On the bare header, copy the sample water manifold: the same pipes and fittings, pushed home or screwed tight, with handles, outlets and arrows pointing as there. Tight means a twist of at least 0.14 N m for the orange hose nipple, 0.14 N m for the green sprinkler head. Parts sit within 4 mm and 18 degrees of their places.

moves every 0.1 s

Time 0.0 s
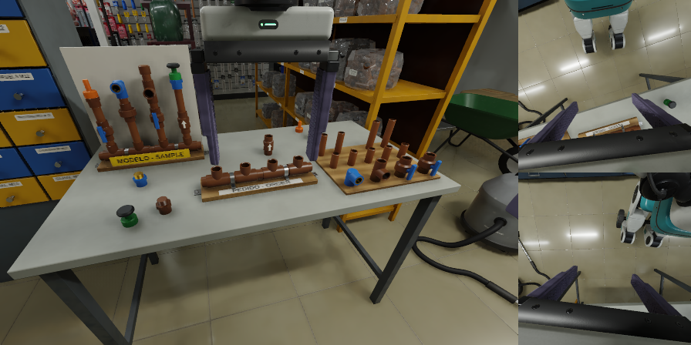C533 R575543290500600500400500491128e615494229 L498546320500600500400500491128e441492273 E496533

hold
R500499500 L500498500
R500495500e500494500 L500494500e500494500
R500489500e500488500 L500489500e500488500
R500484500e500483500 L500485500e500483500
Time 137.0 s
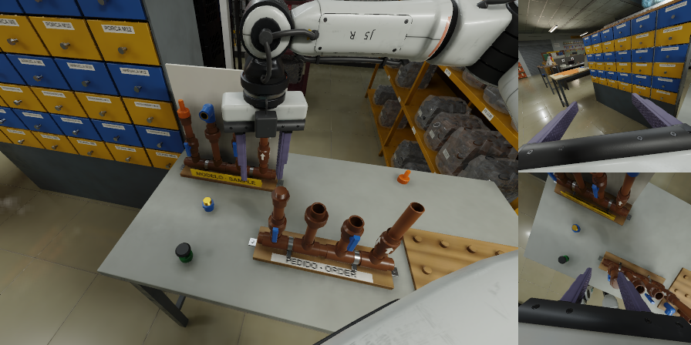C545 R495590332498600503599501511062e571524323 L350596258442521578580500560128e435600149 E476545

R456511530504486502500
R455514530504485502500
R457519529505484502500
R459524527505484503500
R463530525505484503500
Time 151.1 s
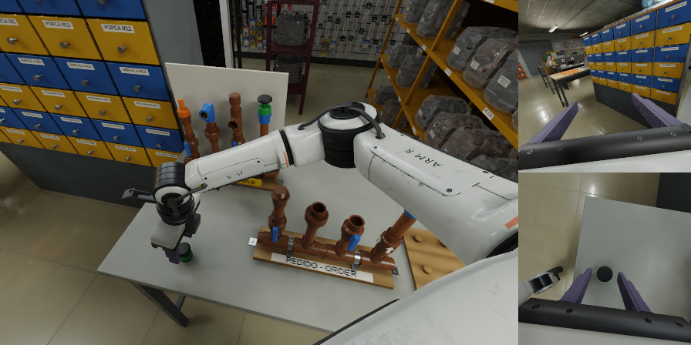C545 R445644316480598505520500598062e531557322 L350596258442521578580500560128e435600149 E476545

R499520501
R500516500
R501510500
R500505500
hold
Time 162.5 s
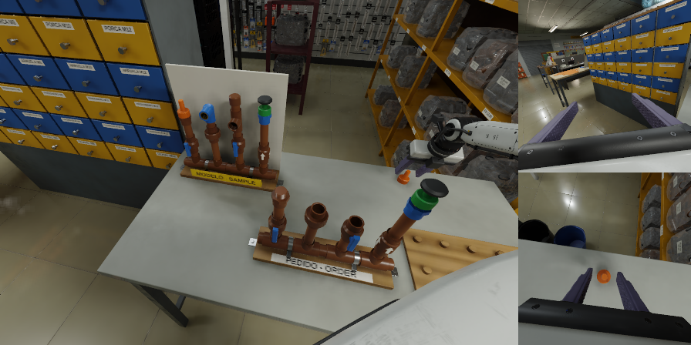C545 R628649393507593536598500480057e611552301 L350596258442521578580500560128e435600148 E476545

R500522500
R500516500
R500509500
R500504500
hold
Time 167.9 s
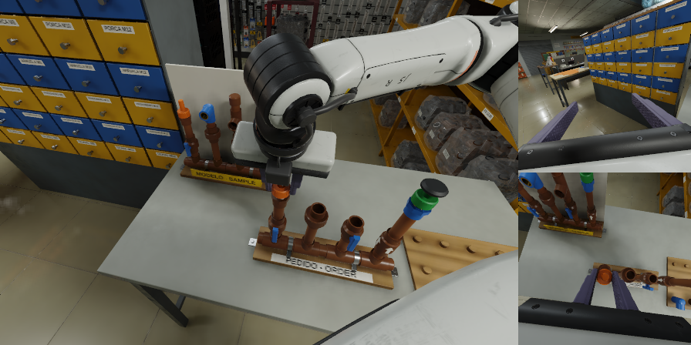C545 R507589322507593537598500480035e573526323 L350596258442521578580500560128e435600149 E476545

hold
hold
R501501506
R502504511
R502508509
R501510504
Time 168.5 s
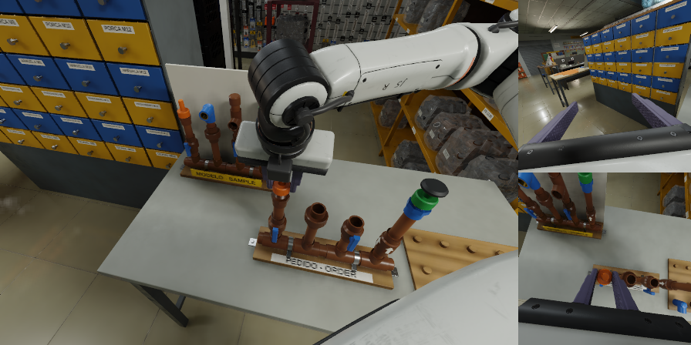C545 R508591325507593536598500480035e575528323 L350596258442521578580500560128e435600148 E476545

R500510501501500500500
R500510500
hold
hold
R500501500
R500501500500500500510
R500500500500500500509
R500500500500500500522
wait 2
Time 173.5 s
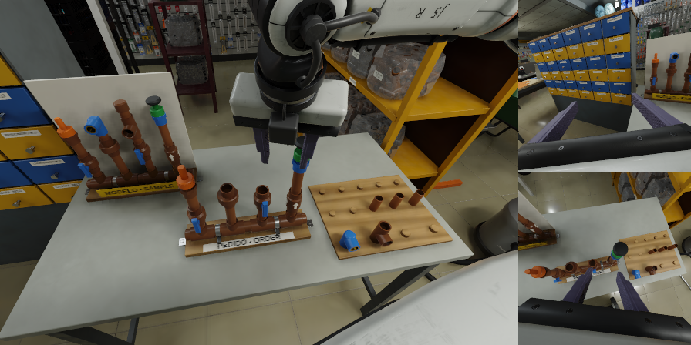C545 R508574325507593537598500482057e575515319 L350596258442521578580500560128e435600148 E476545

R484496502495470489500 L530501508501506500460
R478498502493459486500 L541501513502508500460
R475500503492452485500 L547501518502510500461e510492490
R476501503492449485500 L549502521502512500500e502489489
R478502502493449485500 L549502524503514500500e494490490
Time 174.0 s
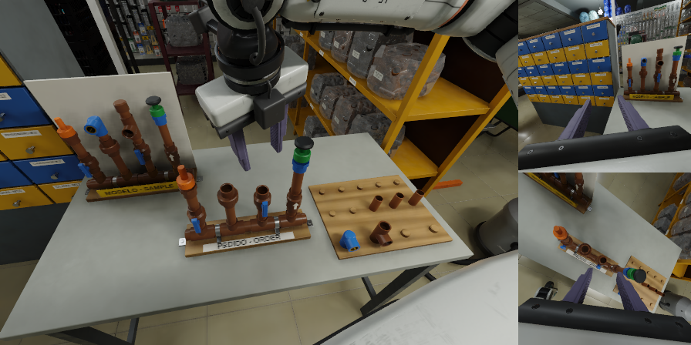C545 R496572326506595529577477560057e565516322 L373597267455518588589499546062e441597144 E476545

R479502502493449486500 L548502526503514500500e487493494
R480502502493448488500 L548503527503515500500e480495497
R480502502493447489500 L547504529504516500500
R480503502493447489500 L546504530504516500500
R480503502494448490500 L545504531503517500500
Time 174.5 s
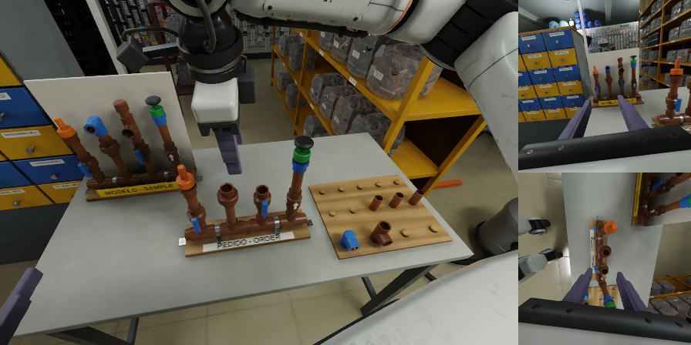C545 R484573327504598521485480597057e555519324 L399598283481511598598497519062e432596145 E476545

R481502502494447491500 L545504531503517501500
R481502502494447492500e485504501 L545504531503516501500
R481502502494447493500e485503500 L545503531503516500500
R481503502494447494500 L544503531503516500500
R479503502494446495500 L543503530502515500500
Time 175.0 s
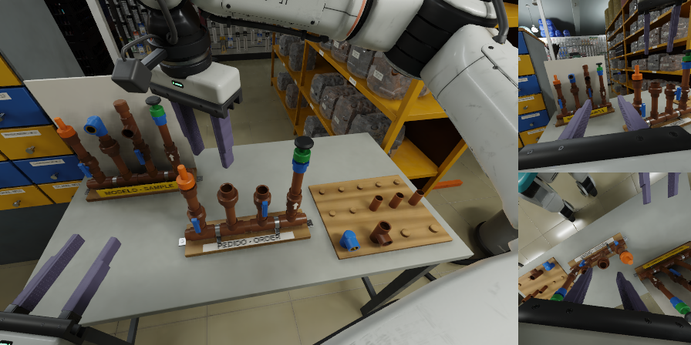C545 R473575328502599512407498538057e545522324 L424600301511505599599498489062e415601159 E476545

R479503502495446496500 L543502530502514501500
R478503502495446497500 L544502530502514501500e474506544
R477504503495447498500 L542502530502513500500e478504545
R477506503496453499500 L535502527502510500500e487505541
R480506502497460500500 L529500522501507501500e493505534
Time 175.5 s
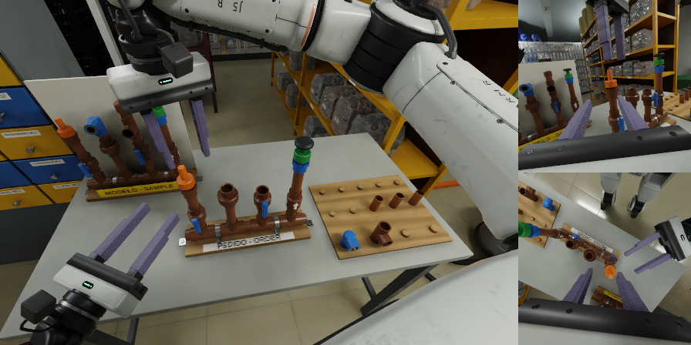C545 R461577329501600503418502442057e534526322 L447601317534500594594499466062e405606181 E476545

R487506501498471501500 L521500515500505501500e497503524
R493506501500483501500 L512500509500503500500e499501514
R497504501500492500500 L505500504e498500507
R499501500500498500500 Le499500503
hold
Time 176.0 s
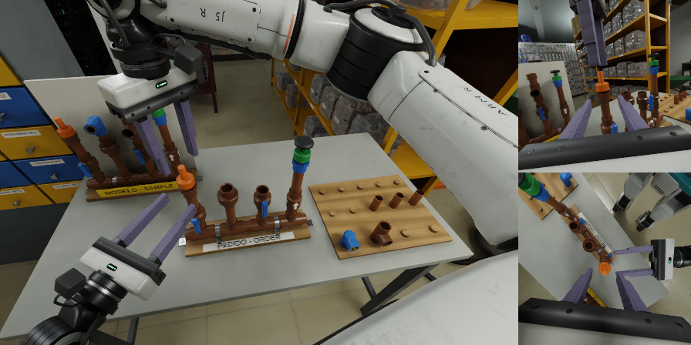C545 R457580329500600500440500420057e530528322 L454601322538500592592500462062e404607188 E476545

hold
hold
hold
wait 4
R499505500 L501500504
R499511501 L503500509
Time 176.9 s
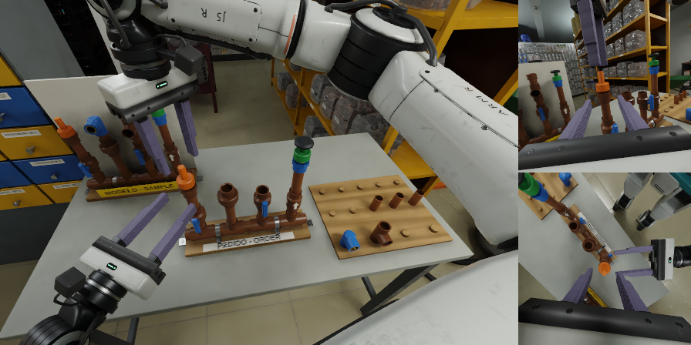C545 R457580330500600501439500420057e530528322 L454601322538500592592500462062e404607189 E476545

R499518501 L505499514
R499522501 L506499518
R499523501 L507499519
R499522500 L508500517
R500516500 L506501512
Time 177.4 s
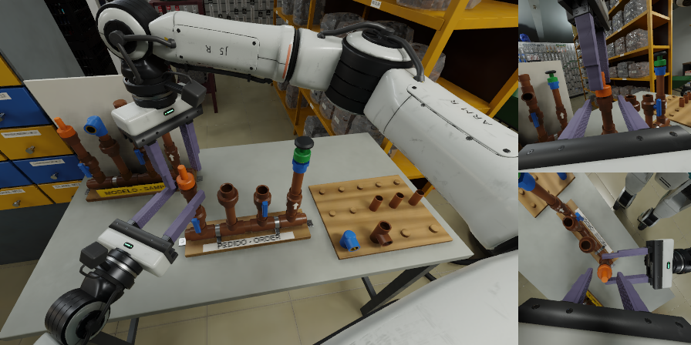C545 R456590330500600501439500420057e530534323 L457600331538500592592500462062e409610198 E476545

R500510500 L503500507
R500505500
hold
hold
L500500500500501500460
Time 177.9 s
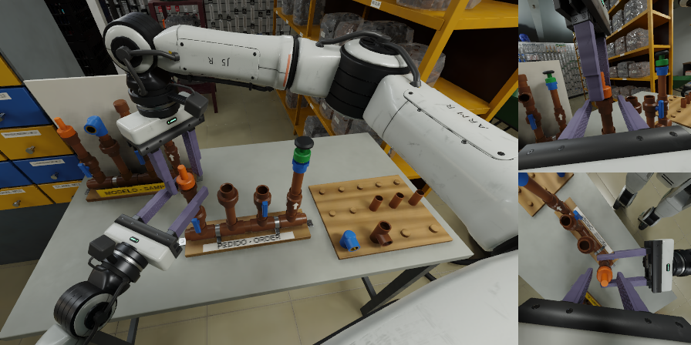C545 R456594330500600501439500421057e531536323 L458600333538500592592500462062e410611200 E476545

L500500500500501500460
L499500500500500500460
L500500500
hold
L500500500500500500461
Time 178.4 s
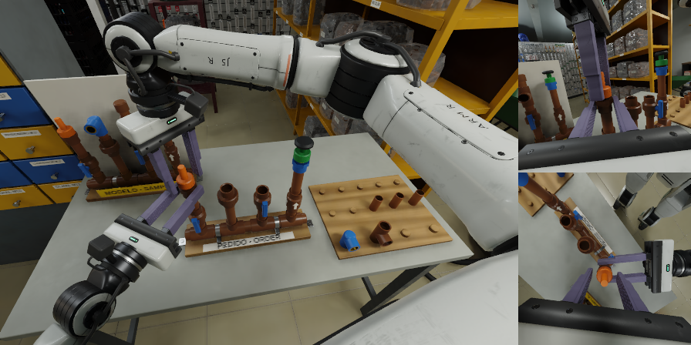C545 R456594330500600501439500420057e531536323 L458600334539500592592500461039e409610200 E476545

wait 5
R500500500500500500494
hold
hold
hold
hold
R500500500500500500494
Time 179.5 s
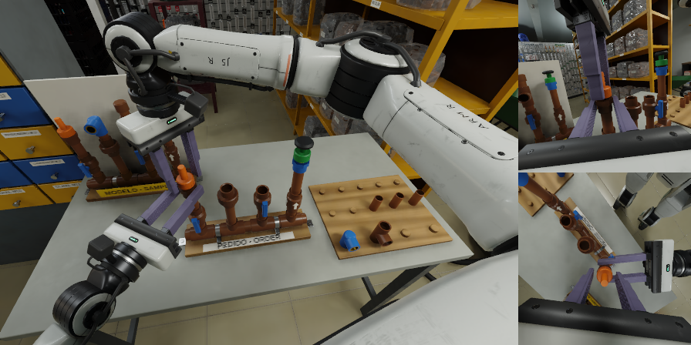C545 R456594330500600501439500420045e531536323 L458600333539500592592500461038e409610200 E476545

hold
R500500500500500500494
hold
R500500500500500500494
hold
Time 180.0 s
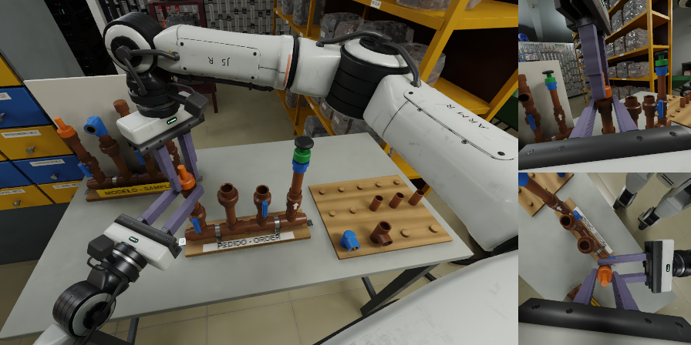C545 R456594330500600501439500420035e531536323 L458600333539500592592500461038e409610200 E476545

R500500500500500500494
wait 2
R500500500500508500500
R500500500500522500500
R500500500500535500500
R500500500500546500500
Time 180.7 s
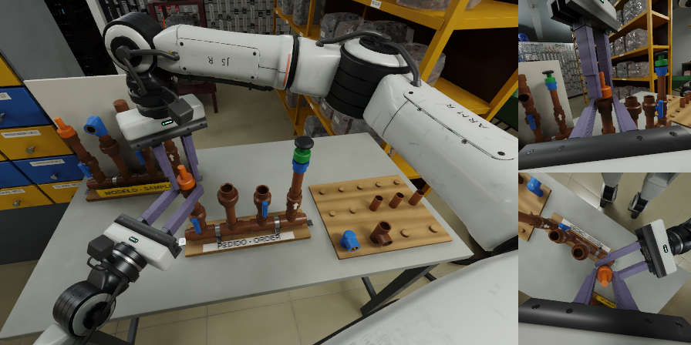C545 R456594330500600501418500443035e531535323 L458600333539500592592500461038e409610200 E476545

R500500500500551501500
R500500500500552501500
R500500500500553500500
R499500500500553500500
R499500500500553500500
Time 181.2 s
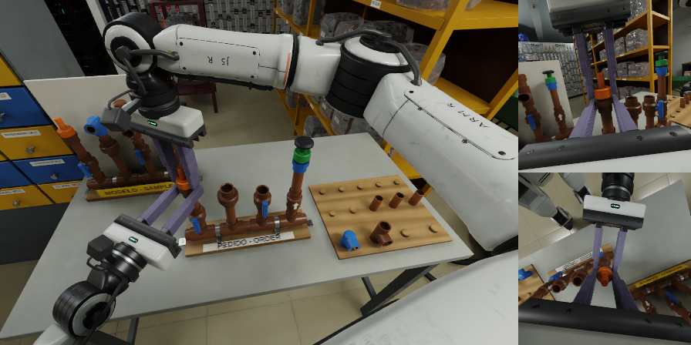C545 R456594330500600501412500548035e531535323 L458600333539500592592500461038e409610200 E476545

R500500500500553501500
R500500500500553501500
R500500500500553501500
R499500500500553500500
R499500500500553500500
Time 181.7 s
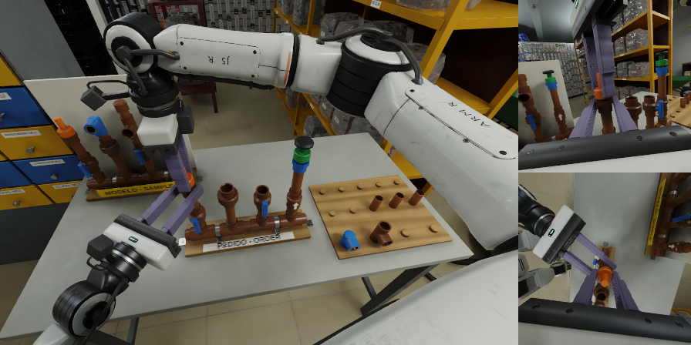C545 R456594330500600500496500600035e531535323 L458600334539500592592499461038e409610200 E476545

R499501500500553501500e501495500 L501500500
R499501500500552501500
R499501500500552500500
R499501501500553500500
R499501501500553500500
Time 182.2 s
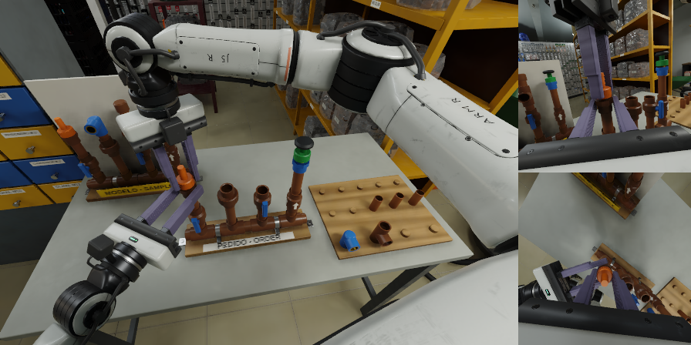C545 R456595330500600500583500556035e531533323 L458600334539500592592499461038e409610200 E476545

R500501501500553500500
R500501501501553500500
R500501501501553500500
R500501501500553500500
R500501501500553500500
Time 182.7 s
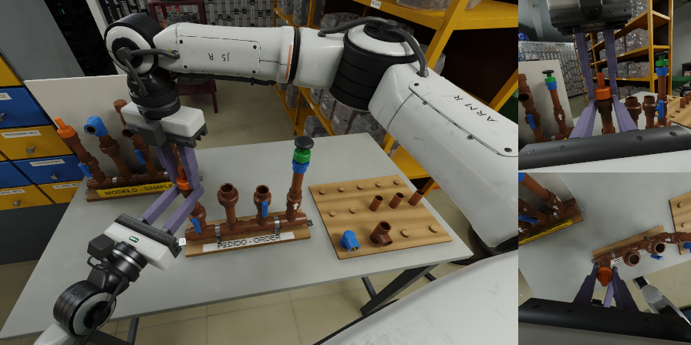C545 R456595330500600500591500459035e531532323 L458600334539500592592499461038e409610200 E476545

R500501501500549500500
R500501500500541500500
R500501500500528500500
R500501500500512500500
R500501501500503500500
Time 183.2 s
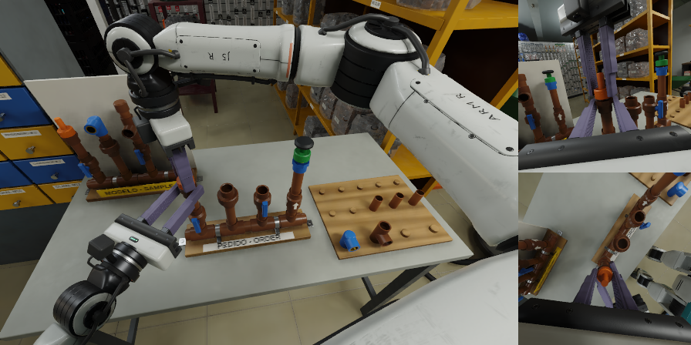C545 R456595330499600501557501418035e531531323 L458600334539500592592499461038e409610200 E476545

hold
hold
R500501500500500500514
hold
hold
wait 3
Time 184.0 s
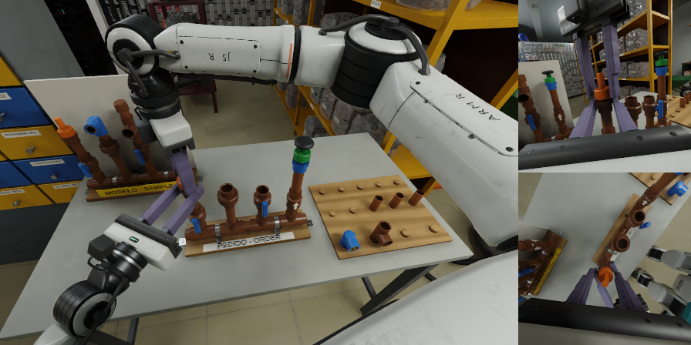C545 R456595330499600500557501418049e531531323 L458600333539500592592500461038e409610200 E476545

R500499500500492499500
R500499500500478499500
R500500500500464500500
R500500500500454500500
R500500500500449500500
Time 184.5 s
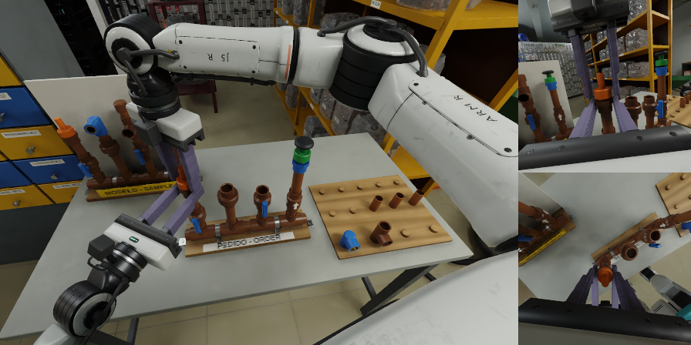C545 R456595330500600500590500456049e531532323 L458600334539500592592500461038e409610200 E476545

R500501500500447500500
R500501500500447500500
R500500500500447500500
R500499500501447500500
R500499500501448500500
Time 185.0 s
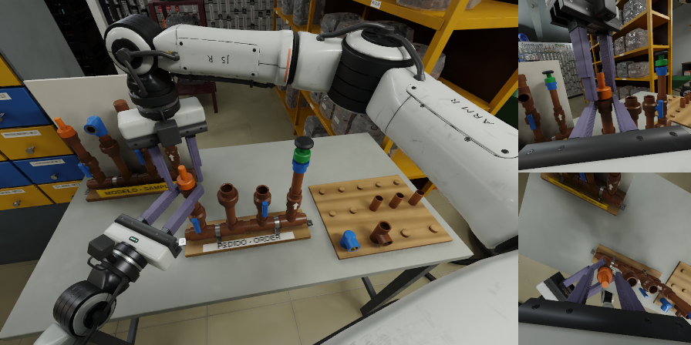C545 R456595330500600500589500545049e531533323 L458600334539500592592500461038e409610200 E476545

R500500500500448500500
R500501500500447500500
R500500500500447500500
R500500500500447499500
R500500500500447499500
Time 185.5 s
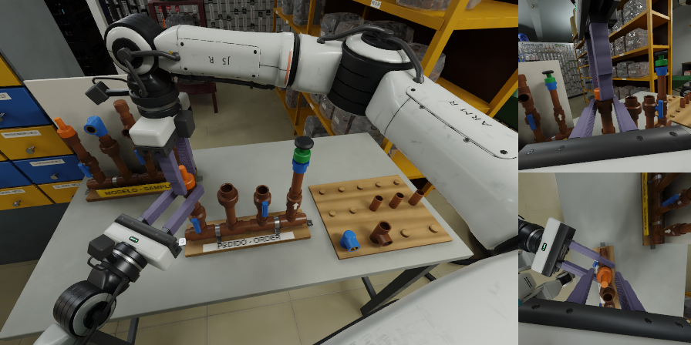C545 R456595330500600500509500600049e531534323 L458600334539500592592500461038e409610200 E476545

R500500500500447500500
R500500500500448500500
R500500500500448500500
R500500500500447500500
R500500500500447500500
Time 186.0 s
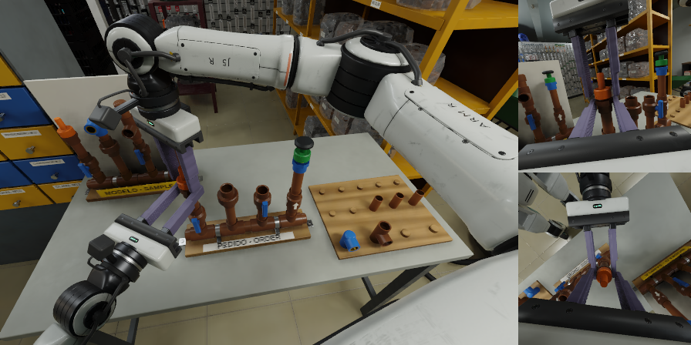C545 R456595330499600500414499551049e531535323 L458600334539500592592500461038e409610200 E476545

R500500500500447499500
R500500500501447499500
R500500500500447500500
R500500500500448500500
R500500500500452500500
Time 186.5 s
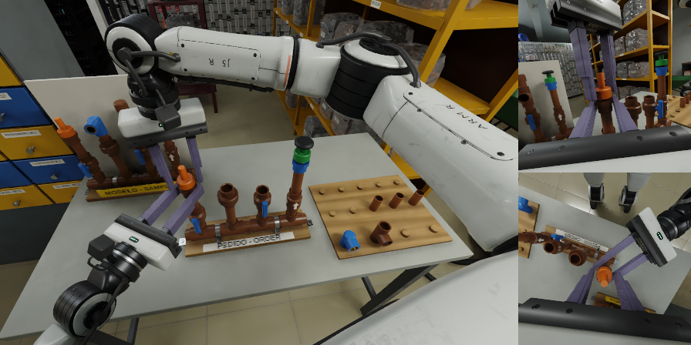C545 R456595330500600500412500453049e531536323 L458600334539500592592500461038e409610200 E476545

R500500500500459500500
R500500500500472500500
R500500500500488500500
hold
hold
R500500500500500500494
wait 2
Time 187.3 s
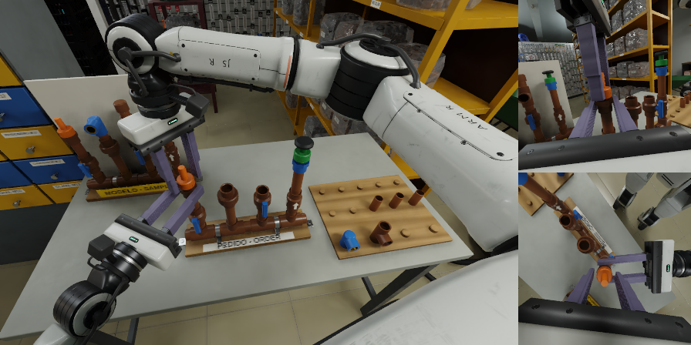C545 R456595330499600500440500420049e531536323 L458600334539500592592500461038e409610200 E476545

hold
hold
R500500500500500500494
hold
R500500500500500500494
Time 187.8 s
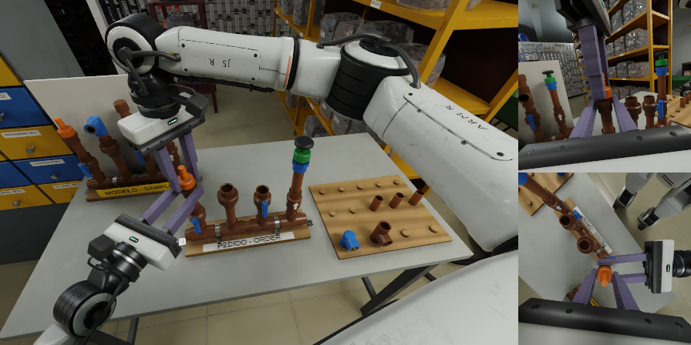C545 R456595330499600500440500420037e531536323 L458600334539500592592500461038e409610200 E476545

hold
hold
R500500500500508500500
R500500500500522500494
R500500500500536500500
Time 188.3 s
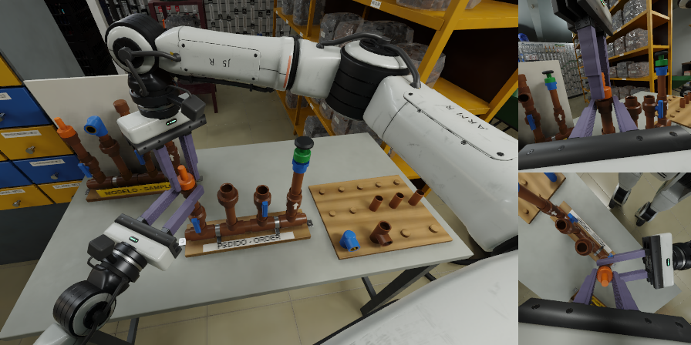C545 R456595330499600500432500427035e531536323 L458600333539500592592500461038e409610200 E476545

R500501500500546500500
R500501500500551500500
R500500500500552500500
R500500500500553500500
R500500499500553500500
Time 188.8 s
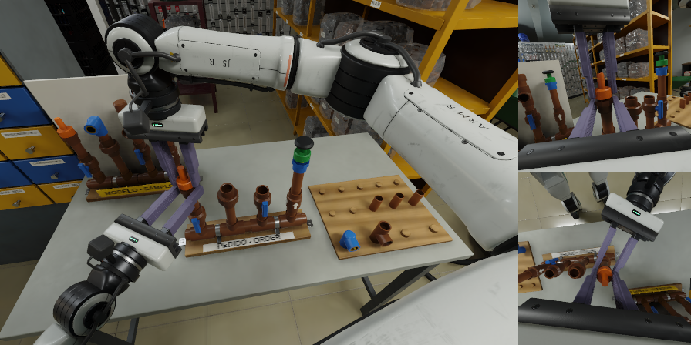C545 R456595330500600501402500520035e531536323 L458600333539500592592499461038e409610200 E476545

R500500499500553500500
R499500500499553500500
R499500500499553501500
R499500500500553500500
R499500500500552500500e500494499
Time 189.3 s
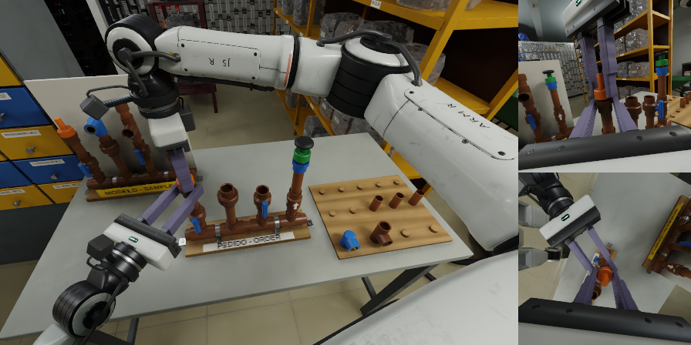C545 R456595330500600501466500594035e531535323 L458600334539500592592499461038e409610200 E476545

R499500500500552501500
R500500500500553501500
R500500500500553501500
R499500500500553501500
R499500500500553500500
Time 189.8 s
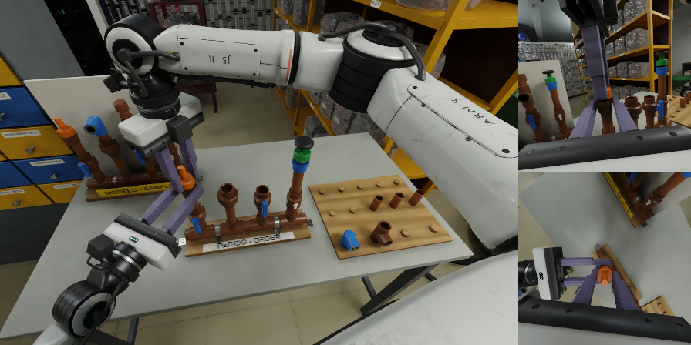C545 R456595330500600501562500579035e531533323 L458600334539500592592500461038e409610200 E476545

R499500501500553500500
R499500501500553501500
R500500501500553501500
R500500501500553500500
R500500501500553500500
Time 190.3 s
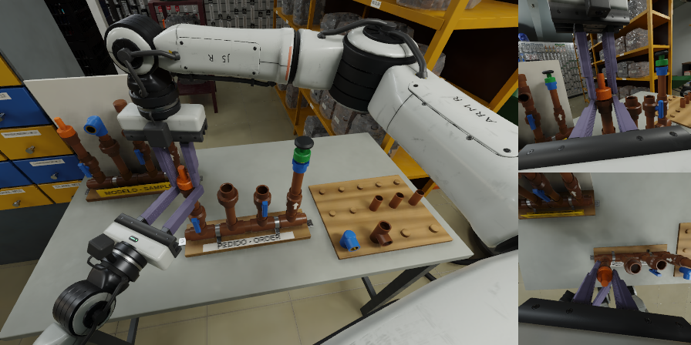C545 R456595330500600500600500498035e531532323 L458600334539500592592500461038e409611200 E476545

R500501501500553500500
R500501501500549500500
R500500501500541500500
R500500501500528500500
R500500500500513500500
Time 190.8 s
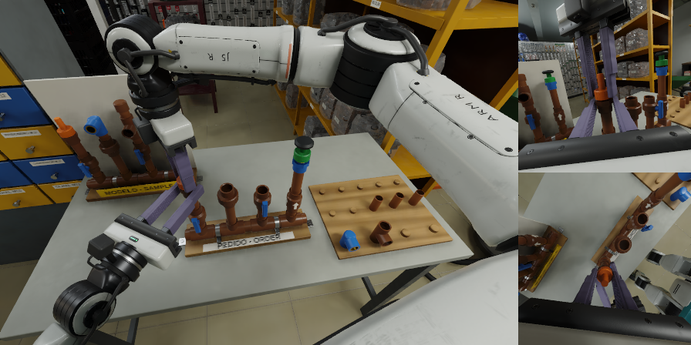C545 R456595330500600500562500422035e531531323 L458600334539500592592499461038e409610200 E476545

hold
hold
R500500501500499500514
hold
hold
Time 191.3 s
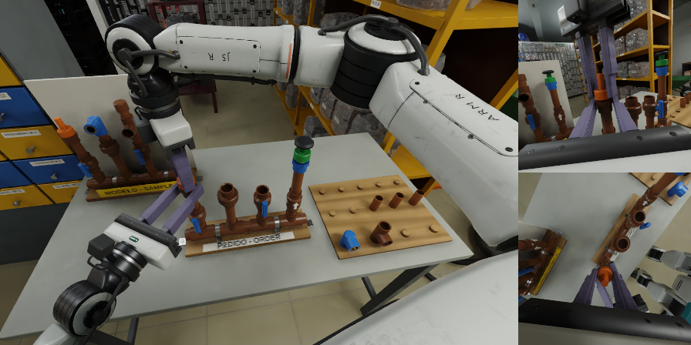C545 R456595330500600500557500418035e531531323 L458600334539500592592500461038e409611200 E476545

hold
hold
hold
R500500499500498500500
R500500499500486500500
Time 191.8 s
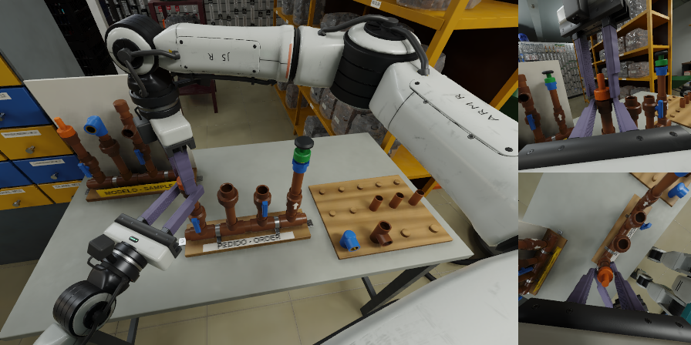C545 R456595330500600500561501421049e531531323 L458600334539500592592500461038e409610200 E476545

R500500500500471500500
R500500500500459500500
R500500500500451500500
R500501500501447500500
R500501500501447500500
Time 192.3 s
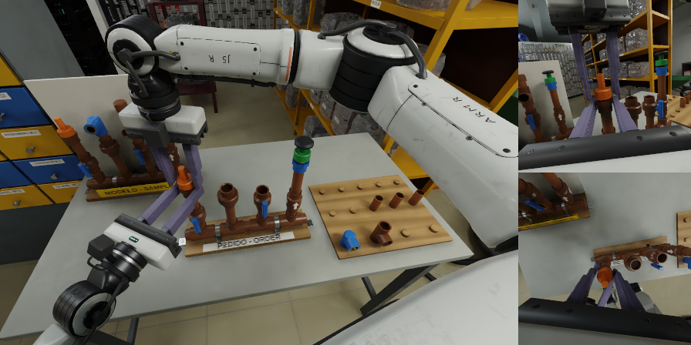C545 R456595330499600501600501496049e531532323 L458600334539500592592500461038e409610200 E476545

R500500500500447499500
R500499500500447499500
R500500500500448500500
R500500500500448500500
R500500500500447500500
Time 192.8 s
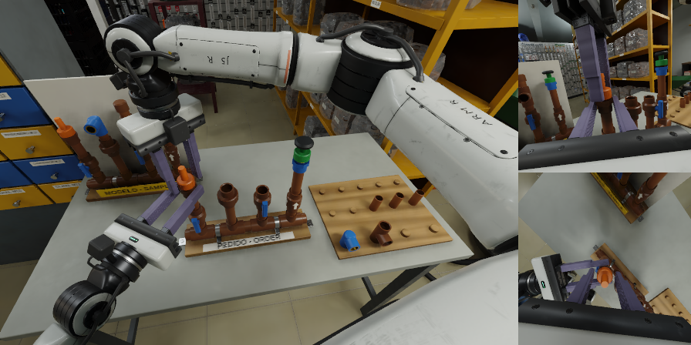C545 R456595330500600500556500583049e531534323 L458600334539500592592500461038e409610200 E476545

R500500500500447500500
R500500500500447500500
R500500500500447500500
R500500500500447500500
R500500500500447500500
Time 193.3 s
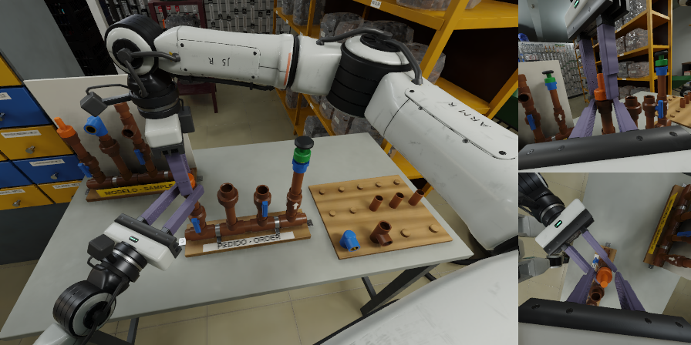C545 R456595330500600500458500591049e531535323 L458600334539500592592500461038e409610200 E476545

R500500500500448500500
R500500500500448500500
R500500500501447500500
R500500500501447499500
R500500500500447499500
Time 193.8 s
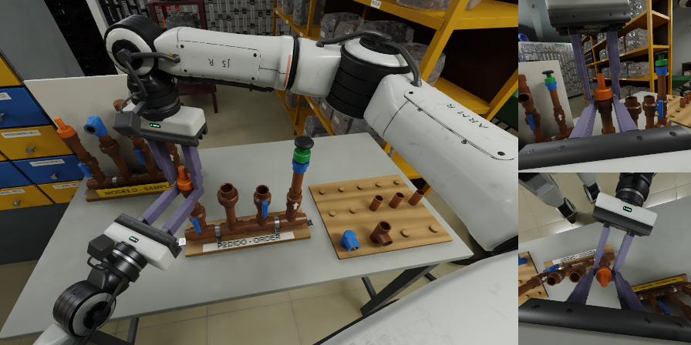C545 R456595330500600501401500512049e531535323 L458600334539500592592500461038e409610200 E476545

R500500500500447500500
R500500500500448500500
R500500500500449499500
R500500500500455499500
R500500500500464500500
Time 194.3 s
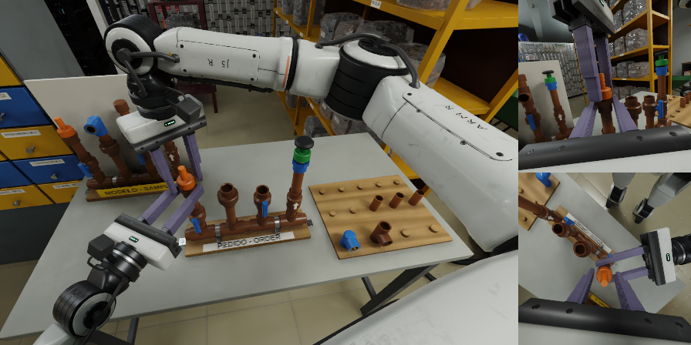C545 R456595330500600500431500428049e531536323 L458600334539500592592500461038e409610200 E476545

R500500500500480500500
R500500500500494500500
hold
R500500500500500500494
hold
hold
